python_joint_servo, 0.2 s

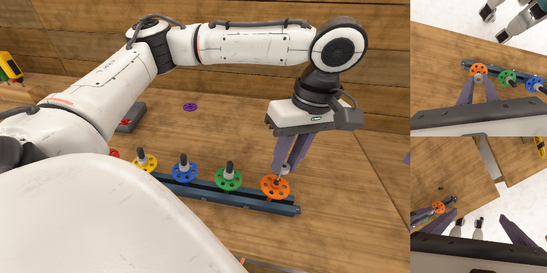R joints 117 15 -98 71 -65 98 -124, 503 -70 293, 0 0 -100, 0 -100 0, 128. L joints 97 38 -86 104 98 -97 125, 441 154 176, 0 0 -100, -86 51 0, 27. Torso joints 339. Base. Head 49 42. Camera 125 63 515, 49 56 -67, 75 -66 0
right.servo_j([2.049, 0.268, -1.710, 1.241, -1.133, 1.711, -2.170])
right.gripper.move(0.128)
left.servo_j([1.699, 0.670, -1.505, 1.813, 1.705, -1.688, 2.189])
left.gripper.move(0.027)
torso.move(0.339)
base.move(0.000, 0.000, 0.000)
head.move(0.854, 0.733)

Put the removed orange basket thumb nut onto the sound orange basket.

left.servo_j([1.672, 0.674, -1.518, 1.823, 1.677, -1.664, 2.190])
left.gripper.move(0.000)
